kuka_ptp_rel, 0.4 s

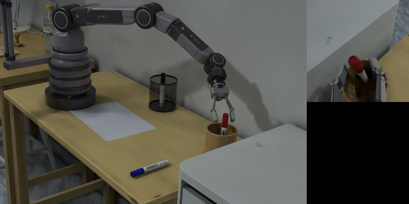R joints -22 75 47 -71 43 102, 706 148 169, 71 -41 -58, -50 -86 -1, 42. Camera 1698 -910 820, -72 57 -39, 60 80 4

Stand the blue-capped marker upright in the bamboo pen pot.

PTP_REL {A1 -1.00, A2 -8.42, A3 13.25, A4 7.10, A5 2.26, A6 3.77}
